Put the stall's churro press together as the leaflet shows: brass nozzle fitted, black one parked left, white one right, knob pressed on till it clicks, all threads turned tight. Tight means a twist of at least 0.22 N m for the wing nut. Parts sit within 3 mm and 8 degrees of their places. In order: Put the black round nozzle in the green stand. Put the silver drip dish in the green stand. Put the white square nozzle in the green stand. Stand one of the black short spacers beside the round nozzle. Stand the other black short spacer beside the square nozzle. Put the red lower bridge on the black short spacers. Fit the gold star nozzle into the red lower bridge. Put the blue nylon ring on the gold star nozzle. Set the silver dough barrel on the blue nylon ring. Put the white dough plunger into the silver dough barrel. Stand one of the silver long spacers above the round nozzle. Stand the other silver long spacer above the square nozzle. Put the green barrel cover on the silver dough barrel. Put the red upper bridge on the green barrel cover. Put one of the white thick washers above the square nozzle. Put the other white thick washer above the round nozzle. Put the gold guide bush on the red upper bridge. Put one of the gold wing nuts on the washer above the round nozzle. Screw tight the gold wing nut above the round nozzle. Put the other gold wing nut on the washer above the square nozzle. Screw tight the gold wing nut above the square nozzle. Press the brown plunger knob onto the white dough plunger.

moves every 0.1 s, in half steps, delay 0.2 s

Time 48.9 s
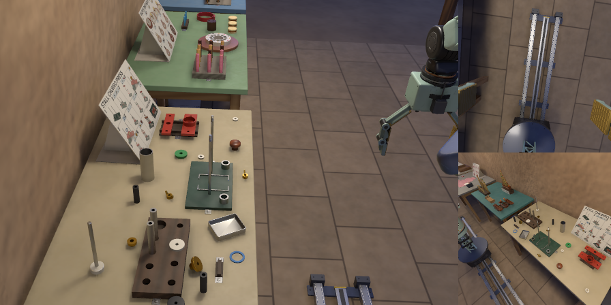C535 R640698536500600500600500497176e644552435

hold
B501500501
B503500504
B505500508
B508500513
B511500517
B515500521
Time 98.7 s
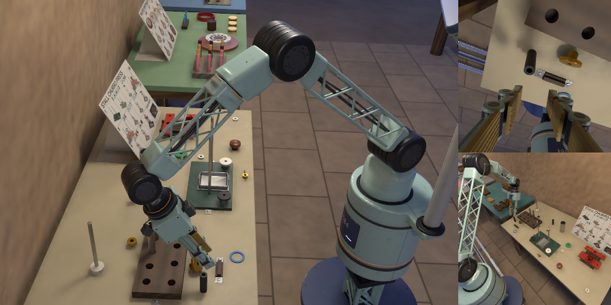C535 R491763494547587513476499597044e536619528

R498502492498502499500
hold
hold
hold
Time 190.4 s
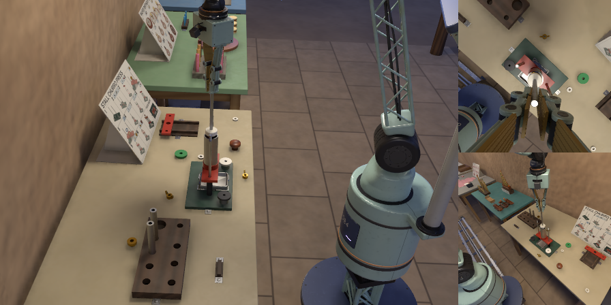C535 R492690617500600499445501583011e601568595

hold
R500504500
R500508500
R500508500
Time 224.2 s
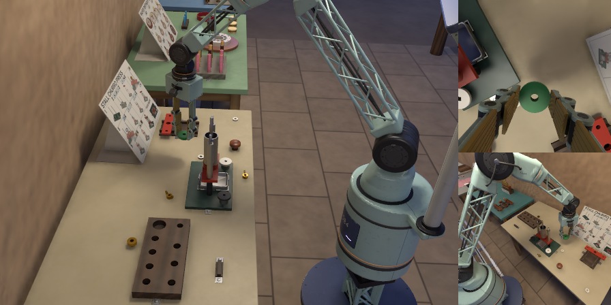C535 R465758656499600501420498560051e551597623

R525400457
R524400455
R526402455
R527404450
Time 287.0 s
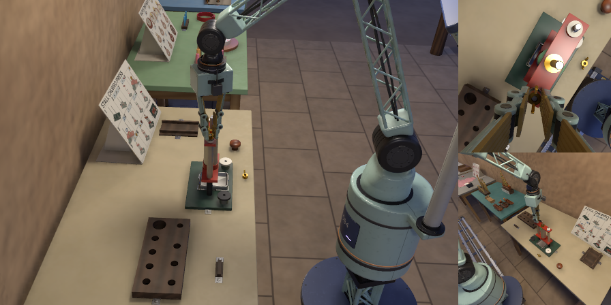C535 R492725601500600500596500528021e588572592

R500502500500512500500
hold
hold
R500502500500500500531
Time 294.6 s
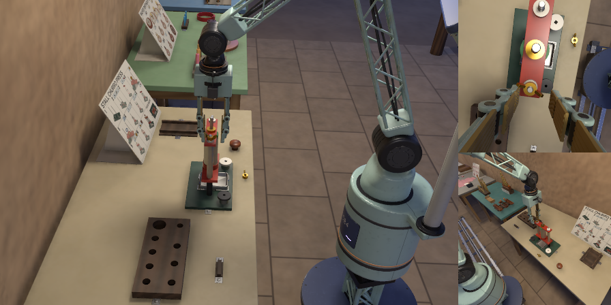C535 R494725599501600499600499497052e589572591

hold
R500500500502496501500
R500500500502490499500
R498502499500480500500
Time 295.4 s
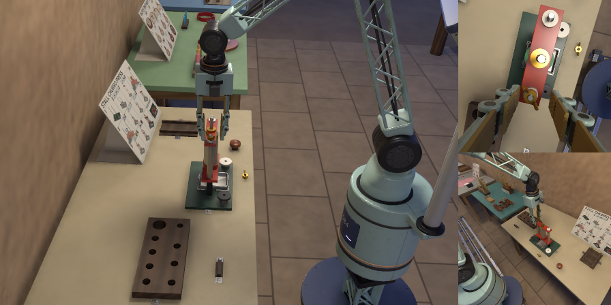C535 R493726601500600500599500511052e589572591

R496504501500464500500
R498502501500470500500
R498502499500478500500
R498500499500486500500
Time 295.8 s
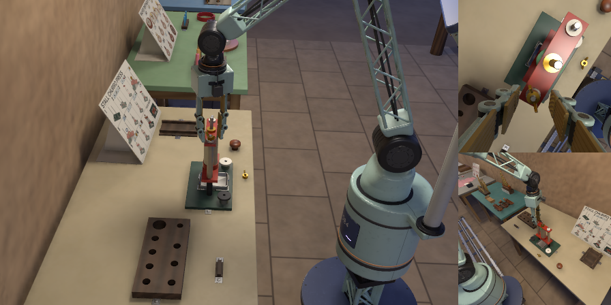C535 R492726601500600500592500538052e587572592

R498500501500490500500
hold
hold
hold
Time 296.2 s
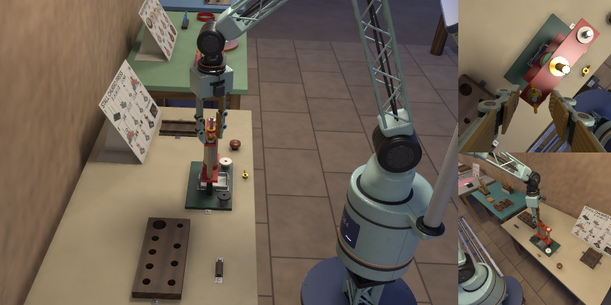C535 R492726601500600500587500550052e587573592

R500500500500500500460
R500500500500500500460
R500500500500500500460
R500500500500500500462
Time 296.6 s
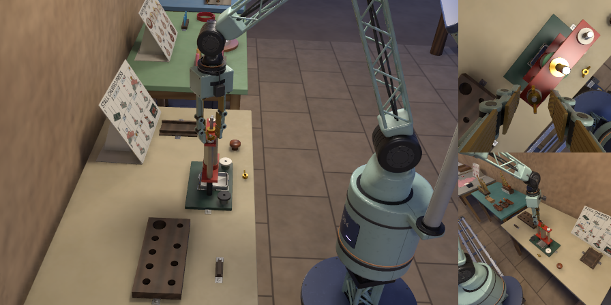C535 R492726601500600500587500550044e587573592

hold
hold
R500500500500518500500
R500500500500552500500
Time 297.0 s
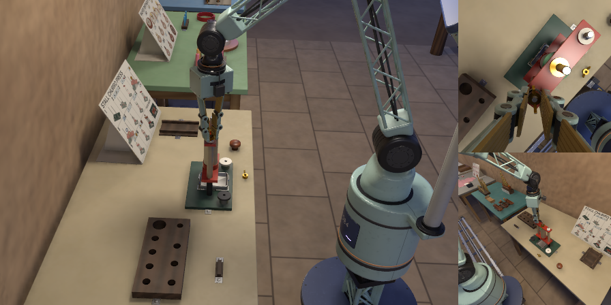C535 R492726601500600500587500550020e587573592

R500500500500576500500
R500500500500582500500
R500500500500584500500
R500500500500566500500
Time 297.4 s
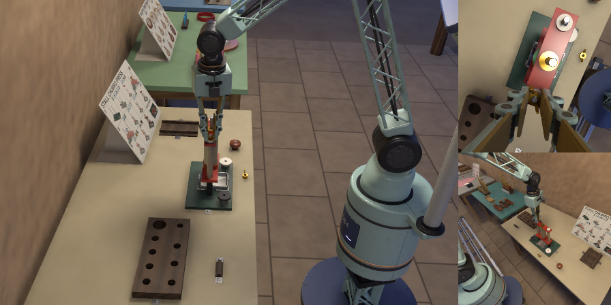C535 R492726601500600500599500513019e587573592

R500500500500534500500
hold
hold
R500500500500502500516
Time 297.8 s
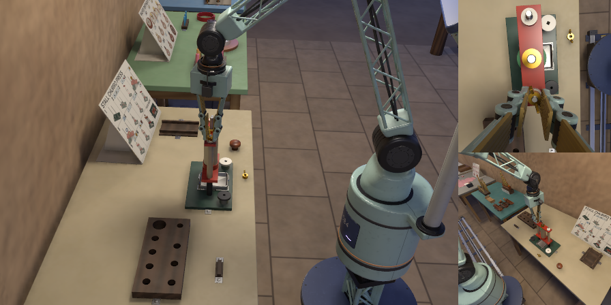C535 R492726601500600500597500477019e587573592

hold
hold
R500500500500502500500
R500498500
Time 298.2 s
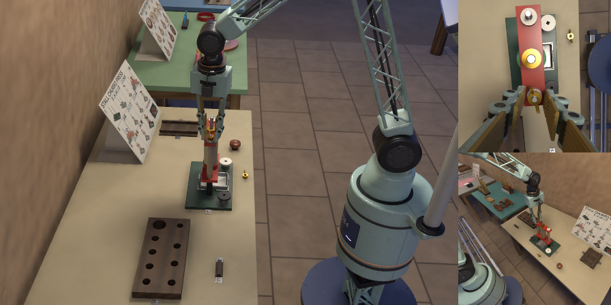C535 R492726601500600500597500476036e587573592

R500488500
R500474500
R504452501
R511438501500498500510
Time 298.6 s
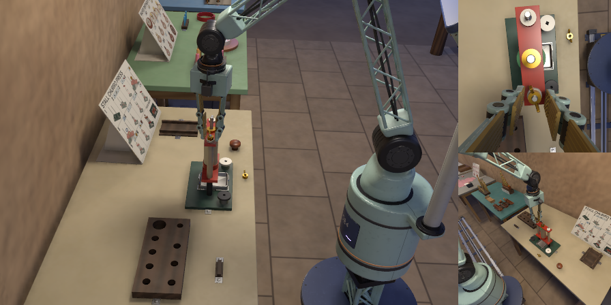C535 R492725601500600500597500476036e587572592

R530444502500494500500
R551464502500490500500
R568492503499486498500
R575516505499486498500
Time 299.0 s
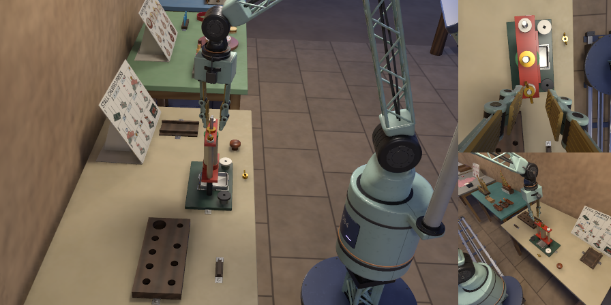C535 R496714601499600500598501478046e596569591

R566548510499486498500
R557568514501488498500
R547582524501488498500
R545588530499486498500
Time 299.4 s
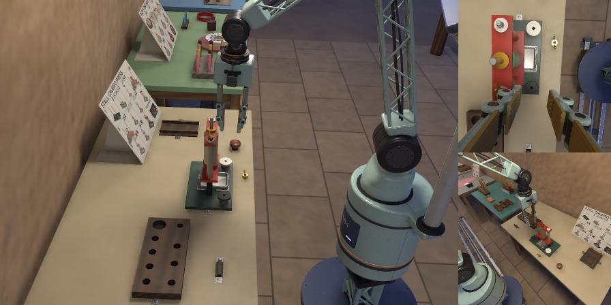C535 R510719602499600500599501489046e606566591

R541592538499486498500
R537592541502486499500
R530590545502486499500
R526590551502488499500
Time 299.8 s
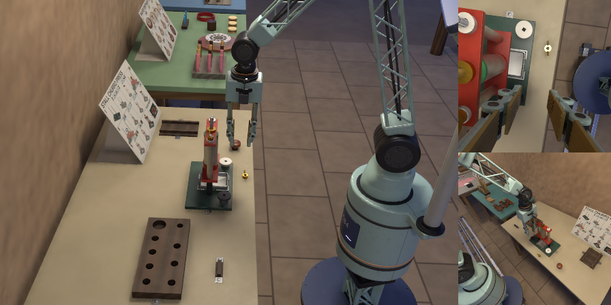C535 R519738609500600499600500498046e601568594

R519590555502488501500
R517588556502488501500
R510580553504490501500
R507574550504490501500
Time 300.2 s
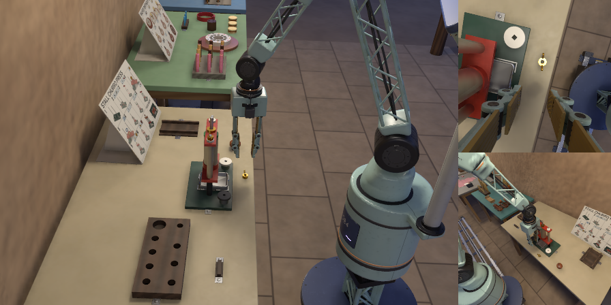C535 R524758620500600498600500508046e588573602

R506560540504492501500
R505546532504494501500
R504530522
R502518514502498501500
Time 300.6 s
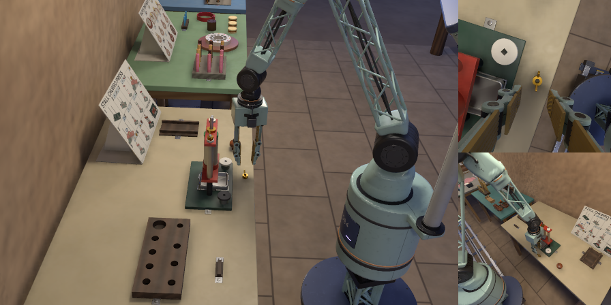C535 R526773630500600499599500515046e573582614

hold
R499504502502500499500
hold
hold
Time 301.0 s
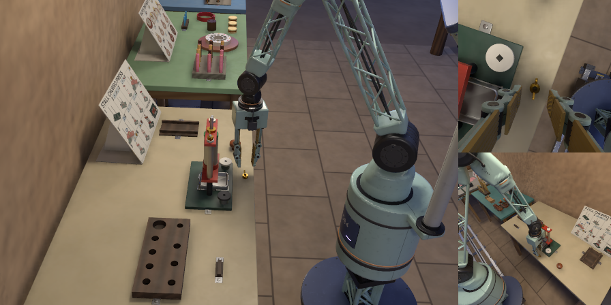C535 R526776632500600499599500516046e571583615

R500508500500502500500
R500520500500506500500
R501540502500508500500
R501552502500508500500
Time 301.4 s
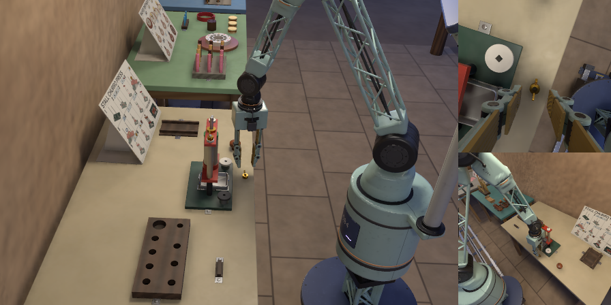C535 R526777632500600500599500515046e570583615

R498554501
R500546500
R502532499
R500522500
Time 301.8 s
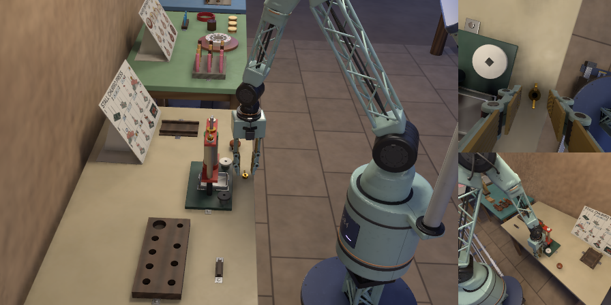C535 R526787632501600499599499510046e561590619

R500510500
R500504500
hold
hold
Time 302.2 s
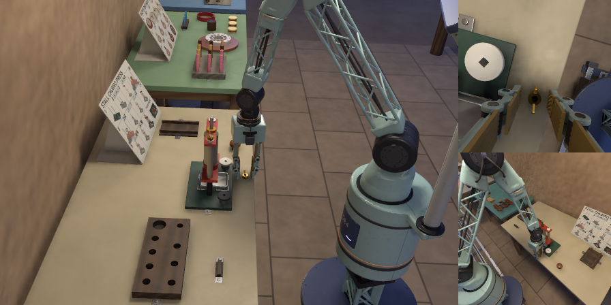C535 R526791632500600500599500511046e556593621

R500500500500500500490
R500500500500500500460
R500500500500500500490
R500500500500500500460
R500500500500500500467
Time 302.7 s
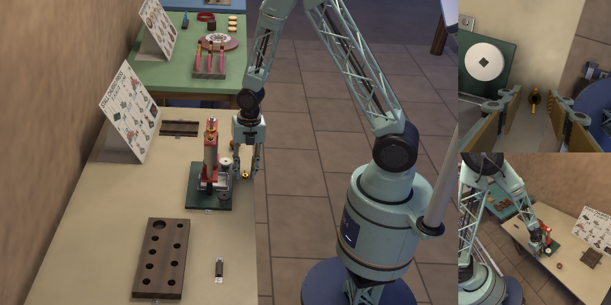C535 R526791632500600500599500511044e556593621

hold
hold
hold
R500498500
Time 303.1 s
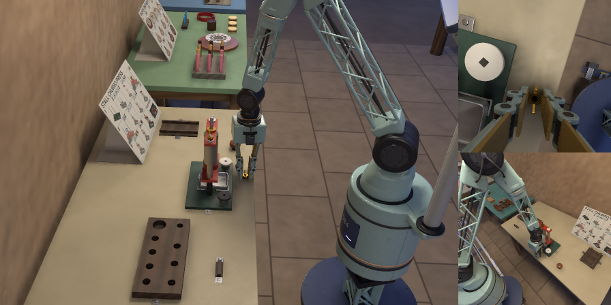C535 R526791632500600500599500511021e556593621

R500488500
R500470500
R496442499500498500500
R489418499500496500500
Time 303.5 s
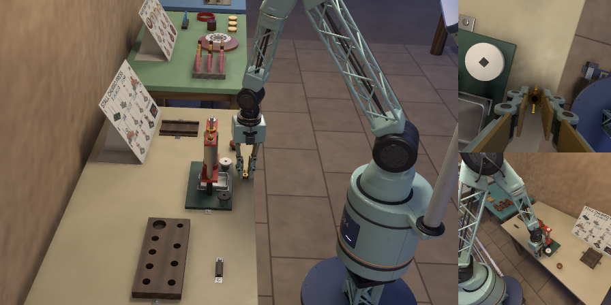C535 R526791632500600500599500511021e557593620

R482402501499492498500
R473394502499488498500
R471390500499486498500
R469390501499486498500
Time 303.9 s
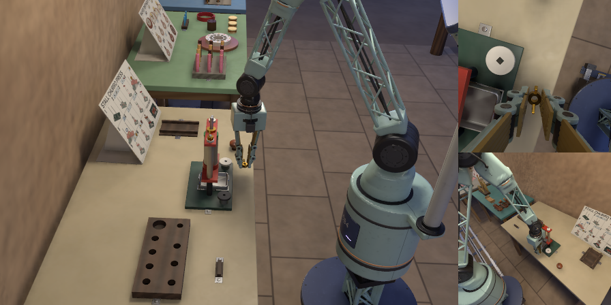C535 R524775632499600500599501514021e571583615

R467392502499484498500
R467390502498484499500
R467392502498484501500
R467392502500484500500
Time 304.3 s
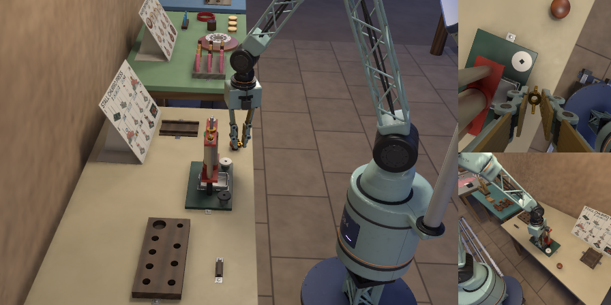C535 R518752632500600500597500524021e587574607

R465396502500484500500
R463400503499484498500
R457416503499480498500
R450432500499478498500
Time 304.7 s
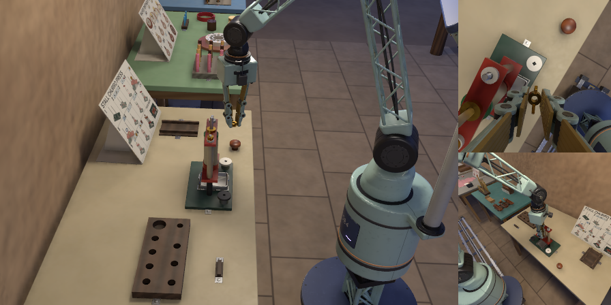C535 R511729633499600501594500535021e598569603

R444452502499474498500
R442466503498474501500
R449480503498476501500
R461486501499482502500
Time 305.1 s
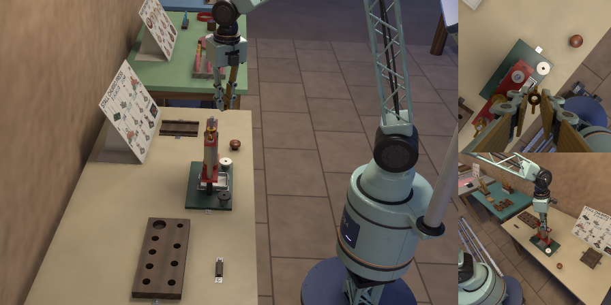C535 R502713633501600500587499549021e598569601

R473492500501488502500
R484494501501492502500
R492498500
hold
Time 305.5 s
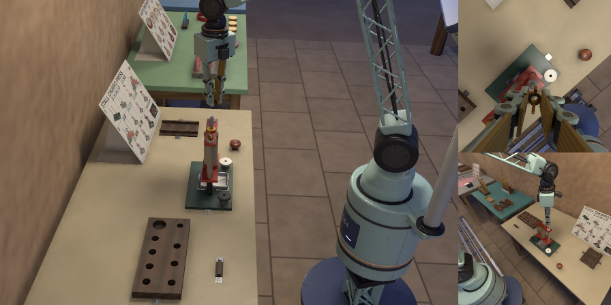C535 R493710633501600500579499561021e593571603

hold
R500510500
R500520500
R500536500
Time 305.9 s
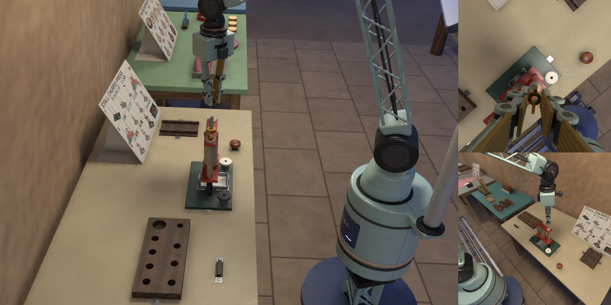C535 R492710633500600500578500562021e593571603

R500544500
R500544500
R500532500
R502520499
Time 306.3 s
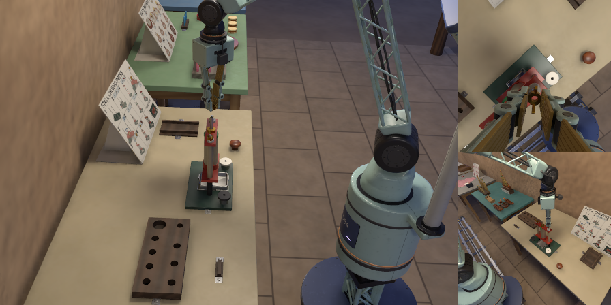C535 R492716633501600500578500562021e589573604

R500514500
R500512500
R500510500
R500506500
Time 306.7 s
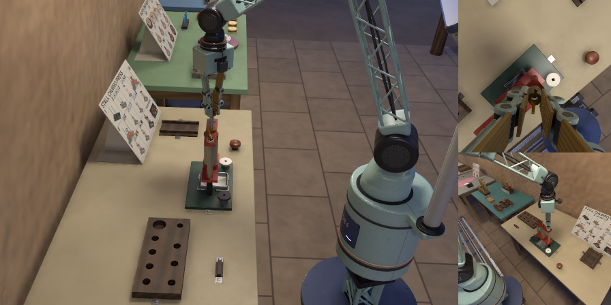C535 R492722633500600500578500562021e587574604

hold
hold
R500504500
R500510500
R500512500
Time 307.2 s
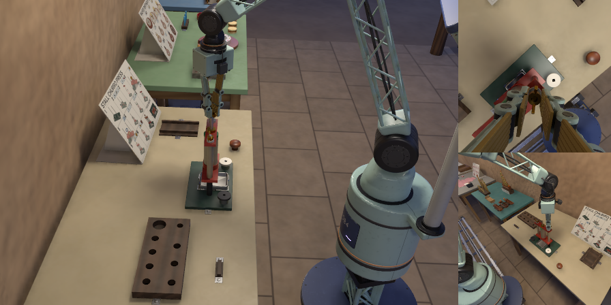C535 R492723633500600500578500562021e587574604

R500510500500506500500
R500504500501534502500
R500504500500564500500
R500504500500580500500
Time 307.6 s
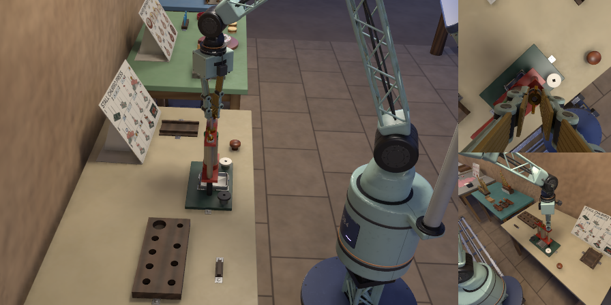C535 R492725633500600500579500561021e586574605

R500502500500582500500
R500502500500568500500
R500502500500538500500
hold
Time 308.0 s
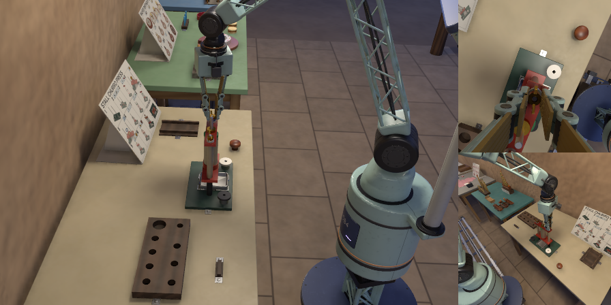C535 R492725633500600500599500514021e586574605

hold
R500500500500500500531
hold
R500498500
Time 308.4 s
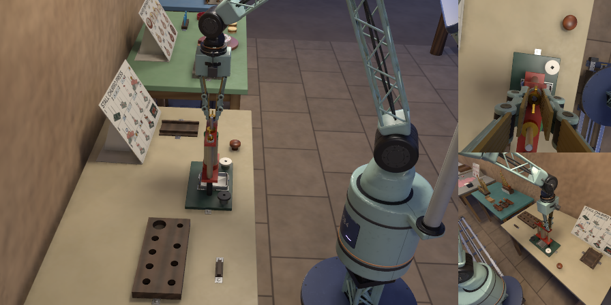C535 R492725633500600500600500497021e586574605

R500496500
R508494500
R515494502
R513496523
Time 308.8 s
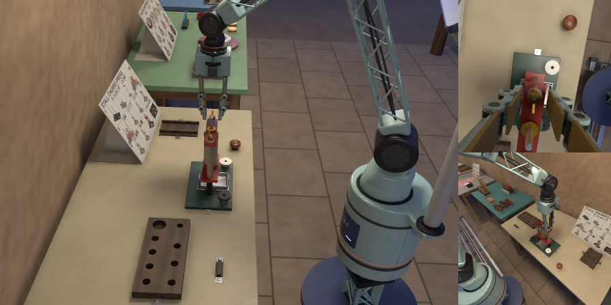C535 R492725633500600500600500497051e586574605

R511498543
R522500546
R540500528
R549500504
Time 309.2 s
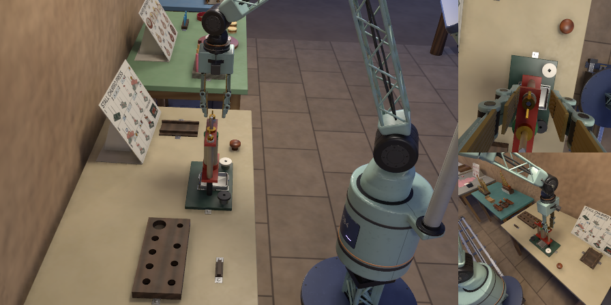C535 R495724638500600500600500497052e588573606

R547500484
R532500461
R514500448
R501500439
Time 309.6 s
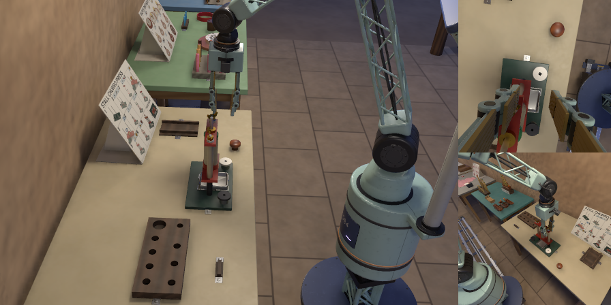C535 R504724640499600500600501497052e595571606

R493500442
R476500455
R460502470
R449502497
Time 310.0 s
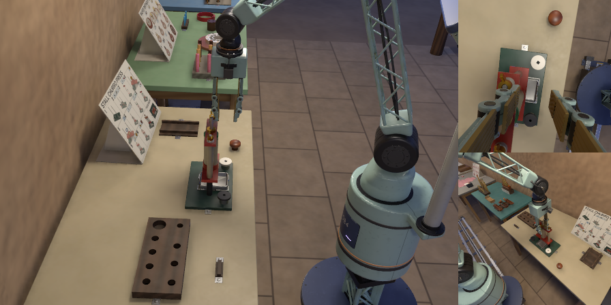C535 R505724628499600501600501497052e597570601

R451502517
R468502541
R489502553
R501500560
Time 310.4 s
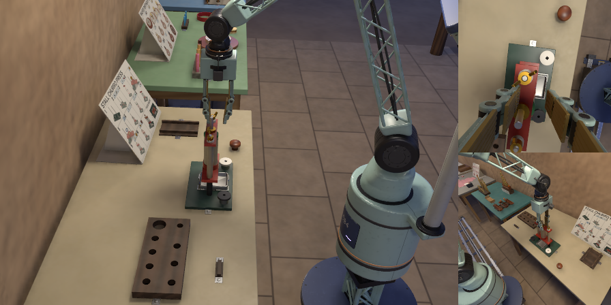C535 R496724626501600501600499497051e590572601

R505500557
R522500546
R540500528
R551500503
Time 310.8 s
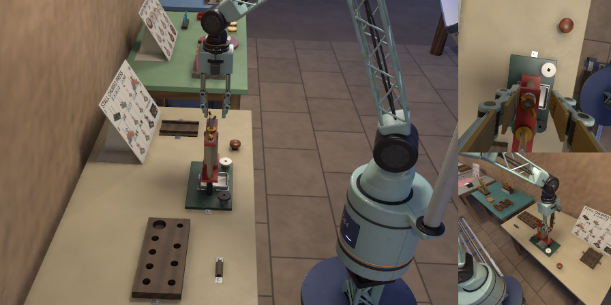C535 R495724638500600499600499497052e587574607

R549500481
R532500461
R514500448
R501500439
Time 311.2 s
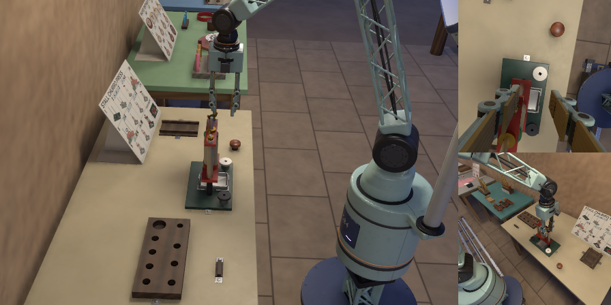C535 R504724640499600499600501497052e594571606

R493500442
R476500455
R458502471
R449502497
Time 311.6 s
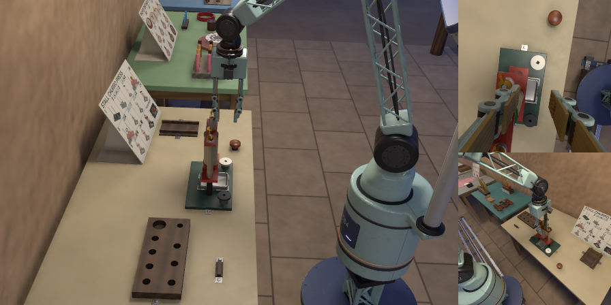C535 R505724628500600501600501497052e597570601

R451502517
R468500539
R487500554
R501500560
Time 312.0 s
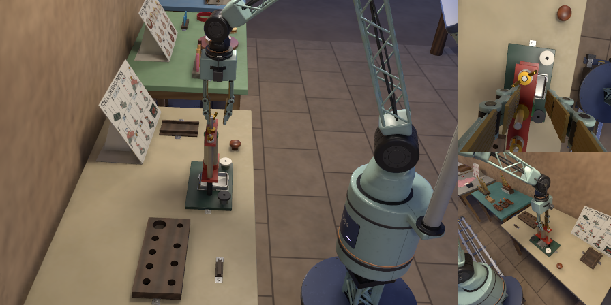C535 R496724626501600501600499497051e589572601

R507500558
R522502546
R540500528
R551500503
